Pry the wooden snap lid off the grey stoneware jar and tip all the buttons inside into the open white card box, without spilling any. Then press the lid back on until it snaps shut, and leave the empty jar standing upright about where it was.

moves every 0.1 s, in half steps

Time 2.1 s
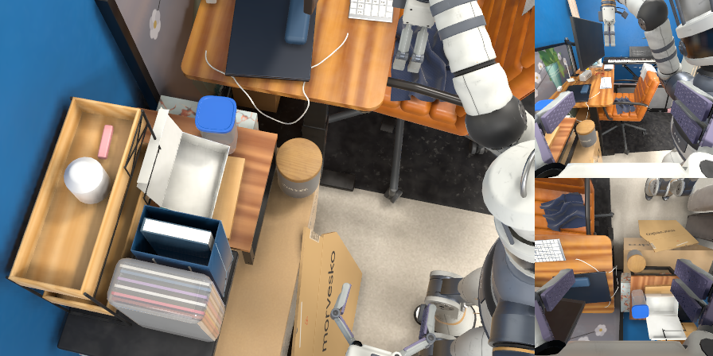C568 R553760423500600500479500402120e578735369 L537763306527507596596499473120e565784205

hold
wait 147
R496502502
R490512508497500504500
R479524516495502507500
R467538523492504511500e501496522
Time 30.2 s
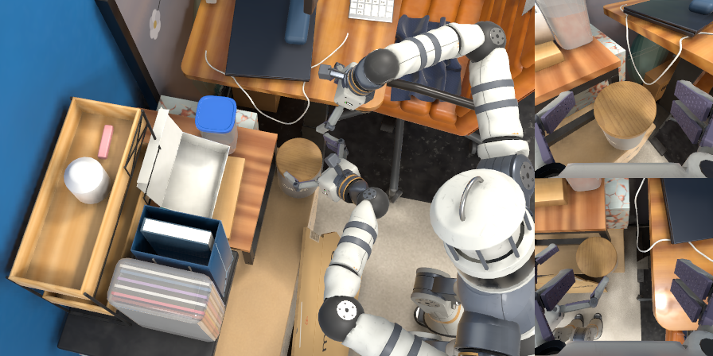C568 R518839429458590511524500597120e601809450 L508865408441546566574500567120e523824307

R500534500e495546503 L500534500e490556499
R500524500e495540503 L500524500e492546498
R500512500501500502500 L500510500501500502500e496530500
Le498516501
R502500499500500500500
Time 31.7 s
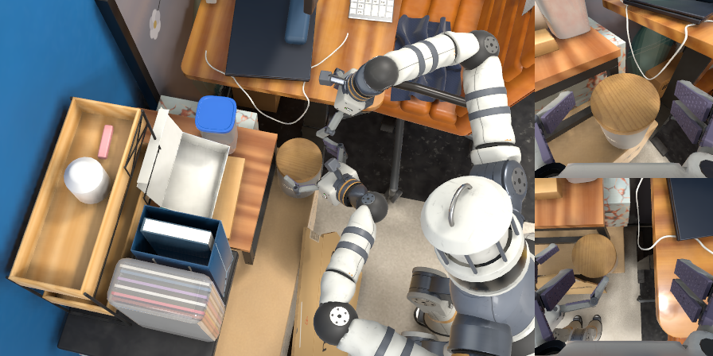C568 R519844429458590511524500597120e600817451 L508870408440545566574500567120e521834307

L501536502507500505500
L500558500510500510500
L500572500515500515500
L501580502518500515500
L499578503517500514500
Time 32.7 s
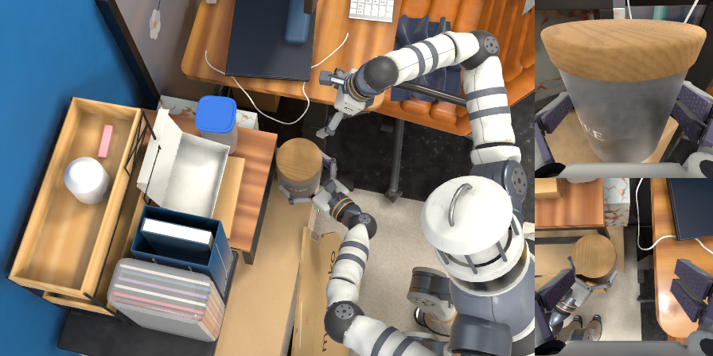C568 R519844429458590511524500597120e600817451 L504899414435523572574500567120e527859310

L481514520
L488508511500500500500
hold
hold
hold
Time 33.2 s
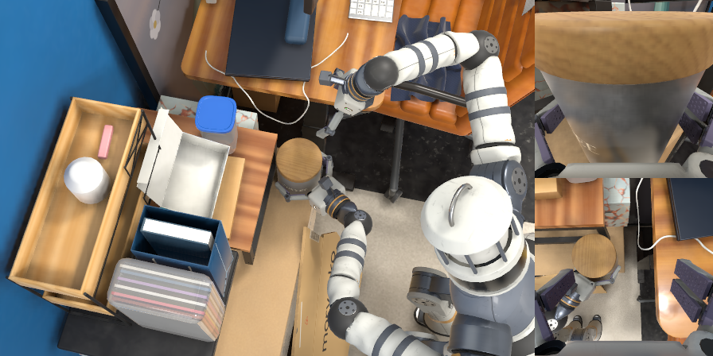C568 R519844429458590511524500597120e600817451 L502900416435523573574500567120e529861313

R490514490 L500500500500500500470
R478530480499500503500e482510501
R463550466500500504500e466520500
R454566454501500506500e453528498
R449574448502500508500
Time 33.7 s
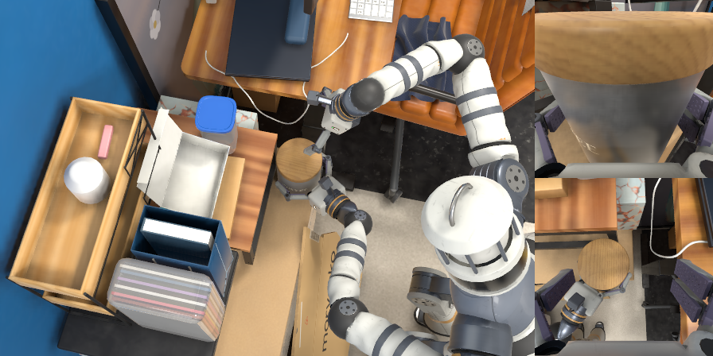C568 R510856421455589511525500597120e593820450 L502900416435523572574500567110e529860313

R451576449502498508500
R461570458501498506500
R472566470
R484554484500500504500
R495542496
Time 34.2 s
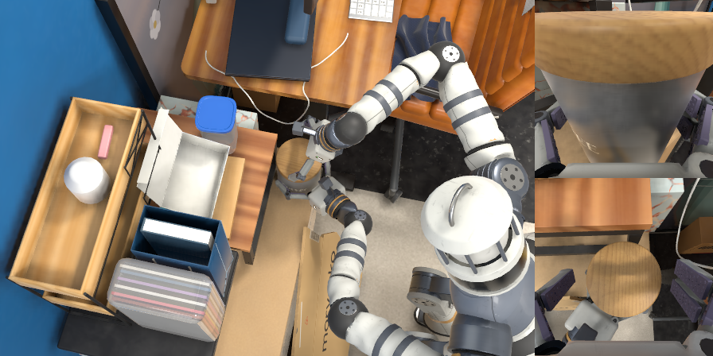C568 R503873413452587512525500597120e583823448 L502900416435523572574500567110e529860313

R500522500
R500508500
hold
hold
hold
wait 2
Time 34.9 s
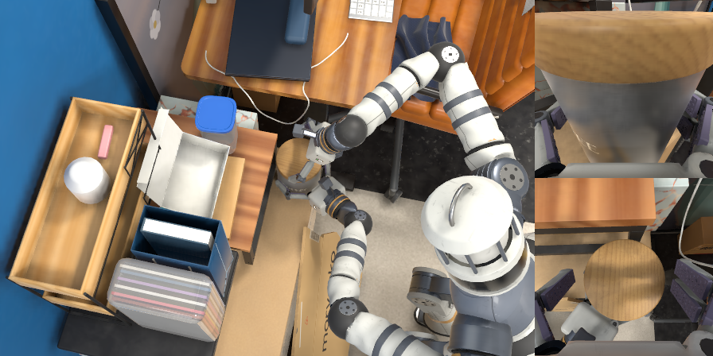C568 R503875413452587512524500597120e584824448 L502900416435523572574500567110e529860313

hold
hold
hold
hold
hold
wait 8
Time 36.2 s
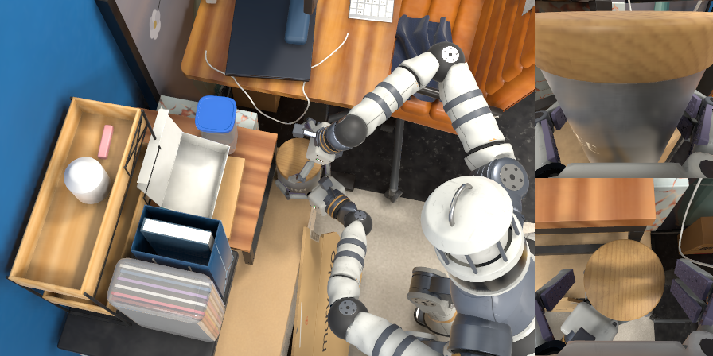C568 R503875413452587512524500597120e584824448 L502900416435523573574500567110e529860313

hold
hold
hold
hold
hold
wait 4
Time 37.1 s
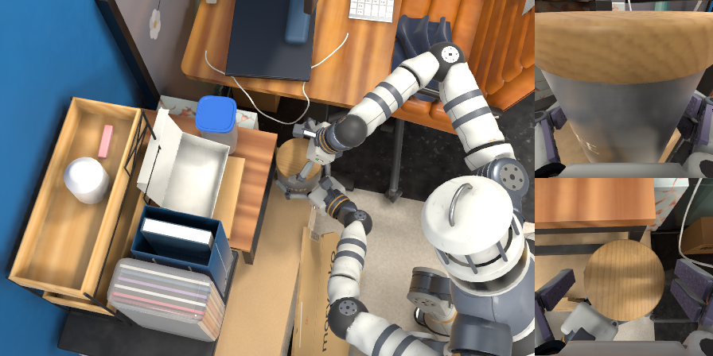C568 R503875413452587512524500597120e584824448 L502900416435523573574500567110e529860313

hold
R500512500
R499524503
R499530503
R500528500
R502526499
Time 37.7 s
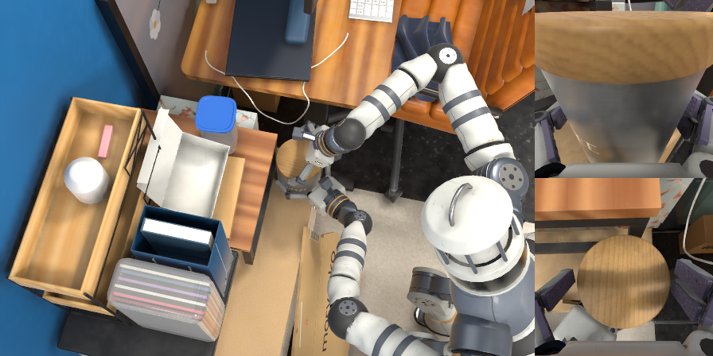C568 R502880414452587512524500597120e583826449 L502900416435523573574500567110e529860313

R502524499
R500514500
hold
hold
hold
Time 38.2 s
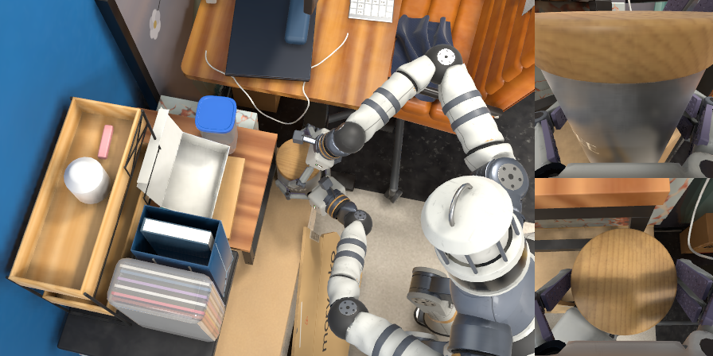C568 R502883414452587512524500597120e583827449 L502900416435523573574500567110e529860313

hold
hold
R500500500500500500470
hold
hold
hold
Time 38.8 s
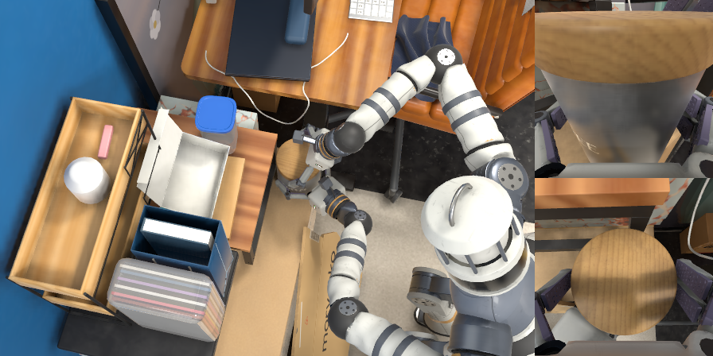C568 R502883414451587512524500597117e583827449 L502900416435523573574500567110e529860313

hold
hold
hold
hold
hold
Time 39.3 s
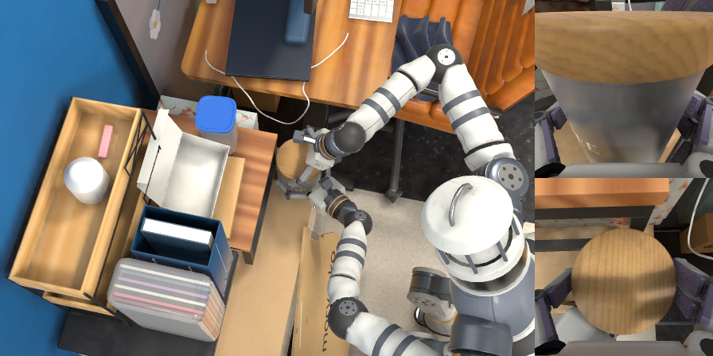C568 R503883414451587512524500597113e583827449 L502900416435523573574500567110e529860313

hold
hold
R498498501494500501500
R498496501490500503500
R498494501486500503500
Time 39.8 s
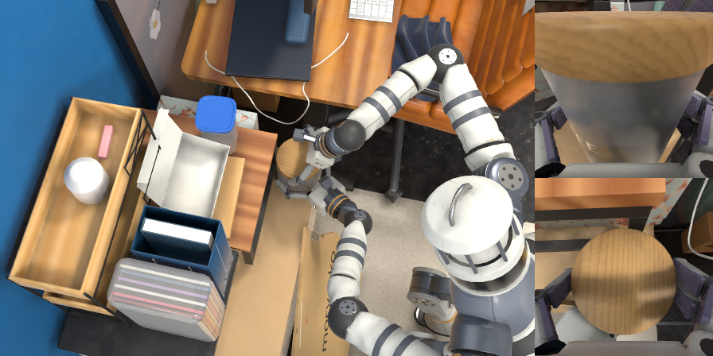C568 R503883414451587511524502597113e584827449 L502900416435523572575501567110e529860313

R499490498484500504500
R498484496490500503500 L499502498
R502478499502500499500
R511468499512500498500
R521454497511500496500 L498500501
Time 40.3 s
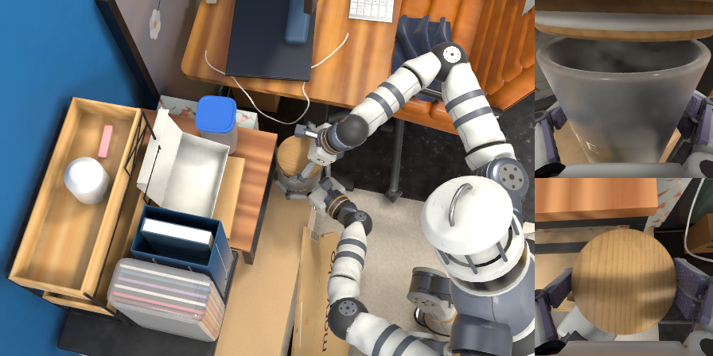C568 R504877414451586510524502597113e586826449 L502900416435522573575500567110e529861312

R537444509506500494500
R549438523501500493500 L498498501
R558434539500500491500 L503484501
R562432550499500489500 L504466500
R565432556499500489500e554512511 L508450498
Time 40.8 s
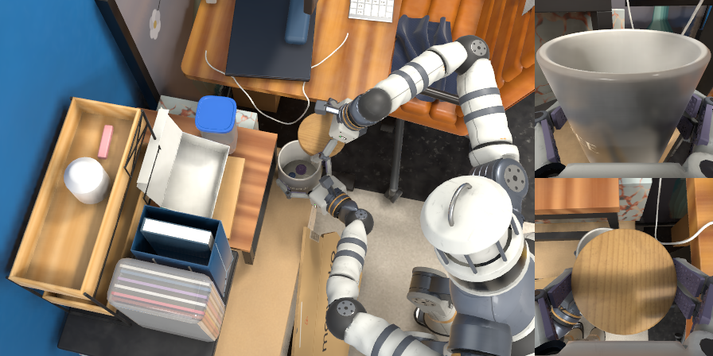C568 R518860422456589510524501597113e597823452 L502896415435523572574500567111e528859312

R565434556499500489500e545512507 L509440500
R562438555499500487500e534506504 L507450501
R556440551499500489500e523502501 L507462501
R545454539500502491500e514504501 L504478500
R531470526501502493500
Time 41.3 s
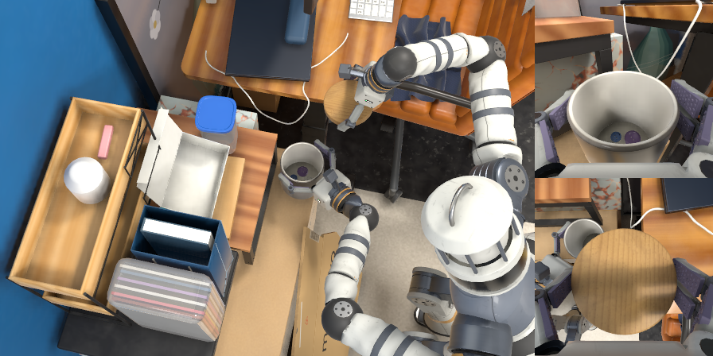C568 R532845434462592509524501597113e607826453 L504886415435523572574500567112e525852311

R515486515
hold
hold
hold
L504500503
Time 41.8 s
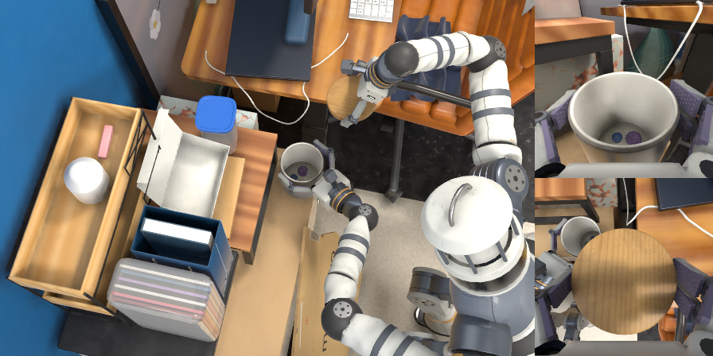C568 R533844435464593509524500597113e607826453 L504886415435523573574500567110e525852311

hold
L503500501500500500510
L503500501
hold
hold
hold
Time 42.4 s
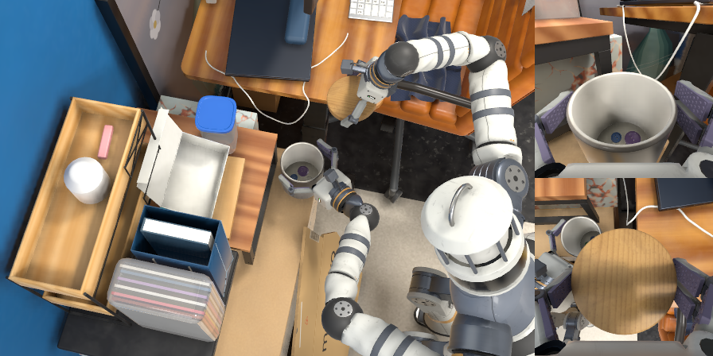C568 R533844435464593509524500597113e607826453 L504886415435523573574500567120e526852311

hold
hold
L500512500
L497524499
L497532499
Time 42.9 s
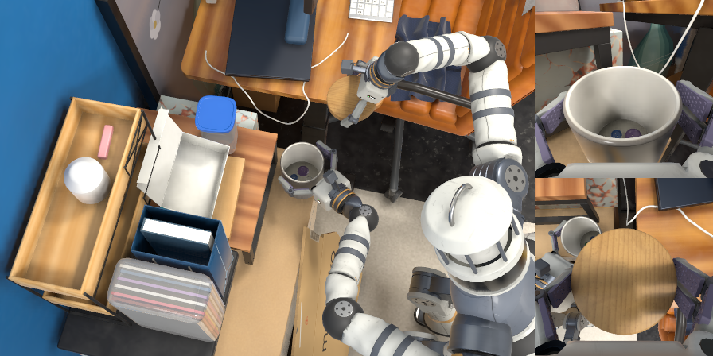C568 R533844435464593509524500597113e607826453 L504889415435522572574500567120e526854311

L499536498
L500538500
L500538500
L500532500
L499526498e507508505
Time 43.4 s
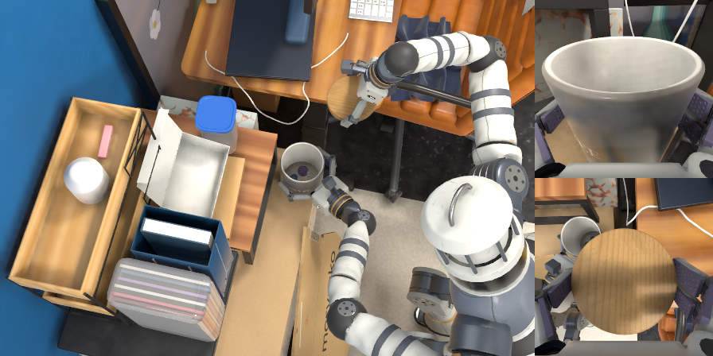C568 R533844435464593509524500597113e607826453 L504899415435522573574500567120e529860312

L500514500
L500506500
hold
hold
hold
L500500500500500500470
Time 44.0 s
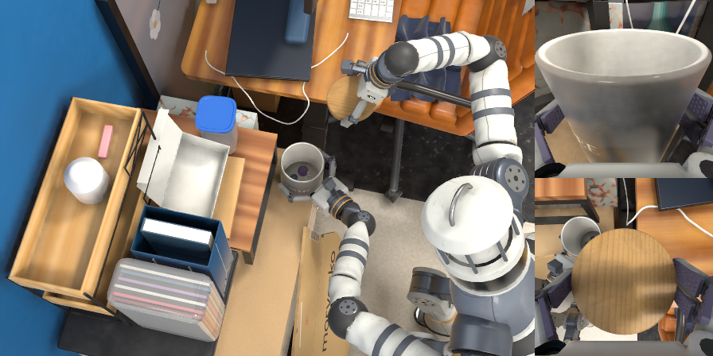C568 R533844435464593509524500597113e607826453 L504900415435523573574500567120e529860313

hold
hold
hold
hold
hold
hold
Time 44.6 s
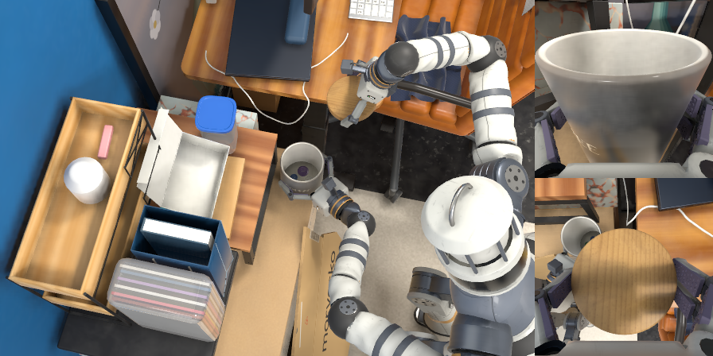C568 R533844435464593509524500597113e607826453 L504900415435522573574500567110e529860313

hold
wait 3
L502484499
L502466499
R502498499 L500448500
L500440500
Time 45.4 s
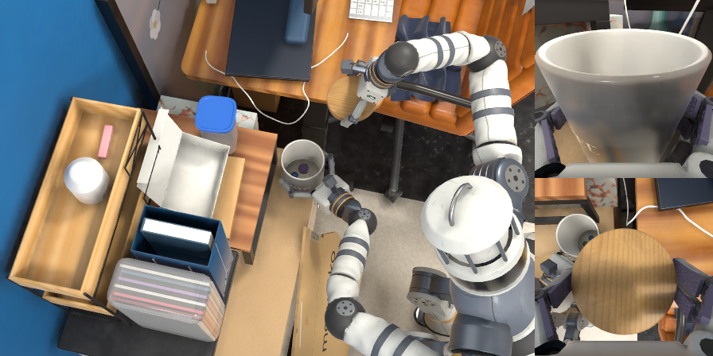C568 R533844435464593509524500597113e607826453 L504894415435523572574500567110e527857312

L501442502
L500452500
L500472500
hold
hold
hold
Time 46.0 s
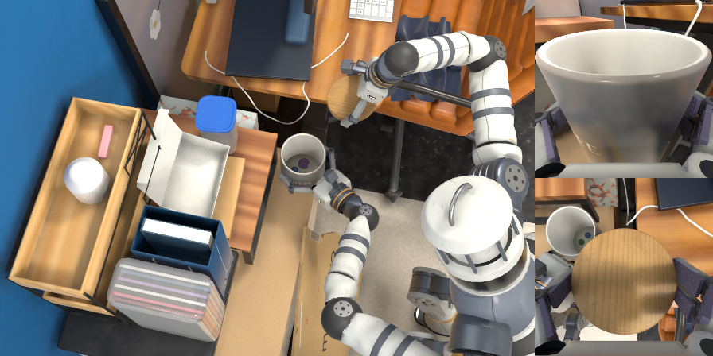C568 R533844435464593509524500597113e607826453 L504887415435523572574500567110e525852311

hold
hold
L500496500
hold
hold
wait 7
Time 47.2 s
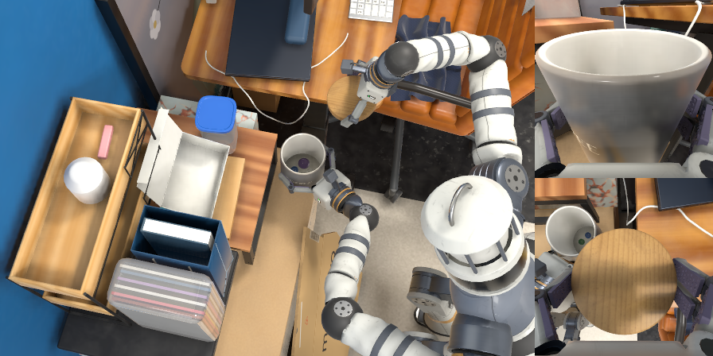C568 R533844435464593509524500597113e607826453 L504886415435522573574500567110e526852311

hold
hold
hold
hold
hold
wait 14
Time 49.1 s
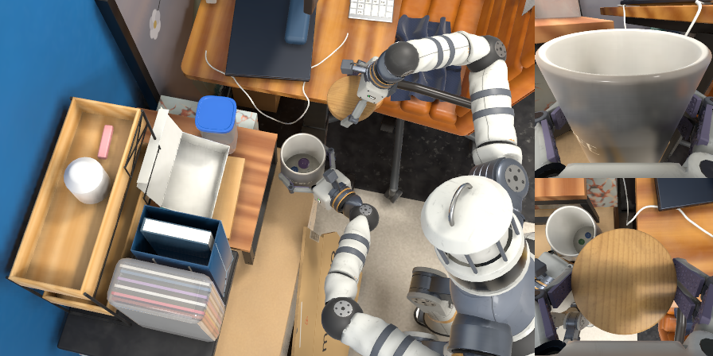C568 R533844435464593509524500597113e607826453 L504886415435523573574500567110e526852311

hold
hold
hold
hold
hold
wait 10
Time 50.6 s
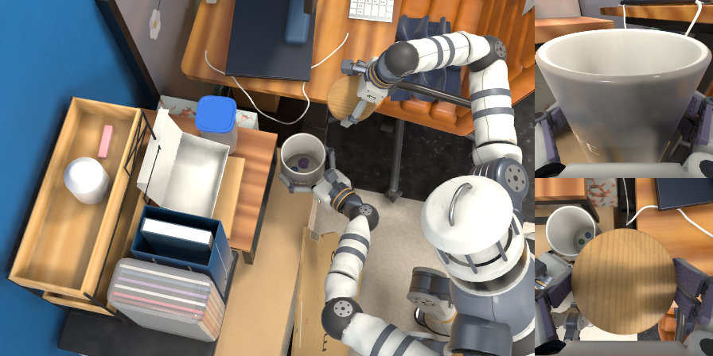C568 R533844435464593509524500597113e607826453 L504886415435523573574500567110e526852311

hold
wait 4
L504478495496500502500
L506456490494498506500
L509428484489496509500
L512410480486494512500
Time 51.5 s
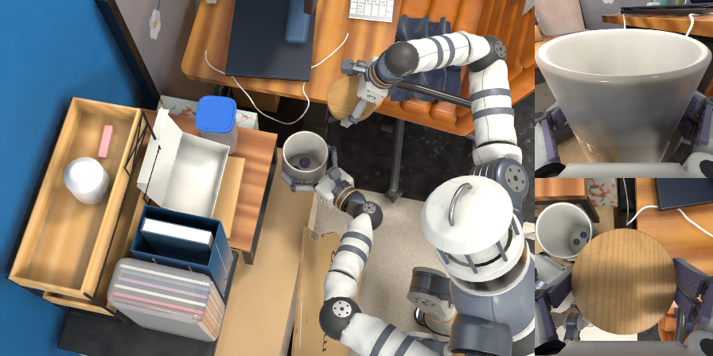C568 R533844435464593509524500597113e607826453 L505879413433524571574506568110e524846311

L512396477485494515500
L511390474485494515500
L497390470482494517500e498412488
L480396463481492520500
L455408456479492521500
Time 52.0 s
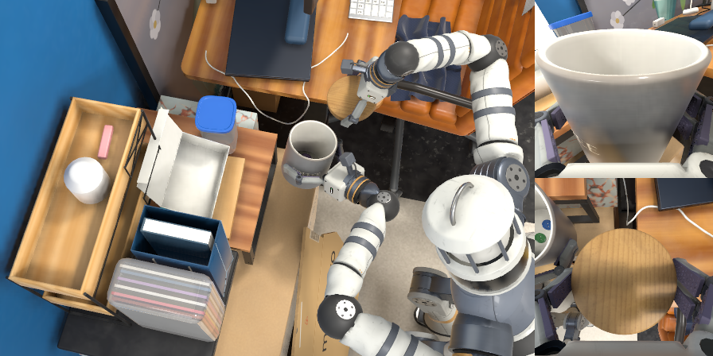C568 R533844435464593509524500597113e607825453 L506852405426524563568527569110e522825308

L434422452478490522500
L420432450478492522500
L414442447479490521500
L412450448478492519500
L410452449478490519500
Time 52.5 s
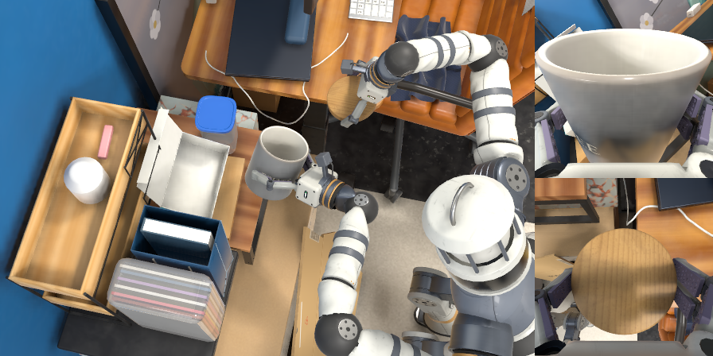C568 R533844435464593509524500597113e607825453 L485836393418522553556552565110e521813297

L408454450478490522500
L408460453476490522500
L406466458474490523500
L407472464472490524500
L413478470472490524500
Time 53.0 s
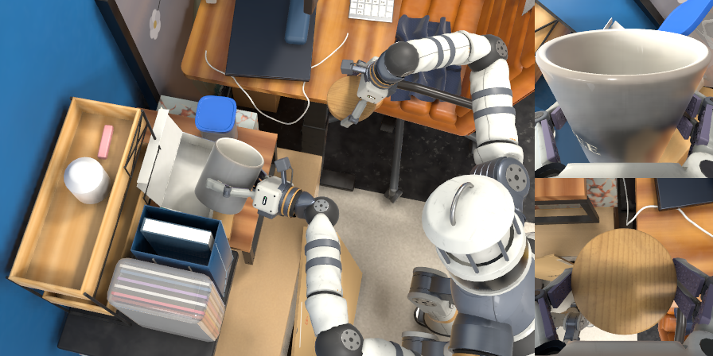C568 R533844435464593509524500597113e607825453 L460827382410515541537576553110e521808292

L420484476474490523500
L435490477471490523500
L453494480469490519500
L470496482468488516500
L481498486467486514500
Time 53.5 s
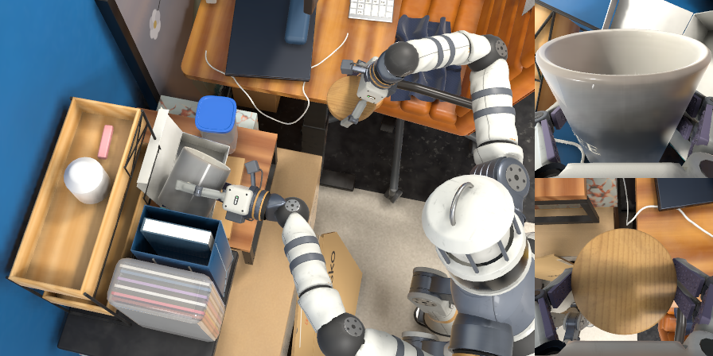C568 R533844435464593509524500597113e607825453 L444826376405508529518593533110e522809297

L488498486468486513500
L489498488467488511500
L491496491465490510500
L493496499464492509500
L497496504464494509500
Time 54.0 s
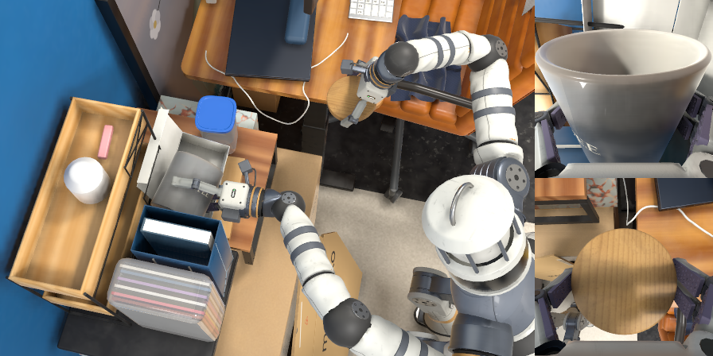C568 R533844435464593509524500597113e607825453 L441826374402505518505600503110e525809303

L497496504465496508500
L498496505467496507500
L500496509469498506500
L503498510469500506500
L506496511471502505500e504506511
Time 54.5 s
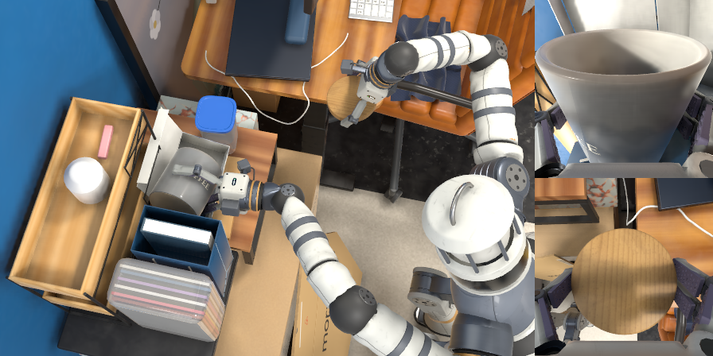C568 R533844435464593509524500597113e607825453 L440826376401503514499596472110e528809309

L506496511472500504500e502512508
L506496515472500504500e504512511
L507490517471502505500e503508514
L507494517471502505500e504510511
L507492517472502504500e504508516
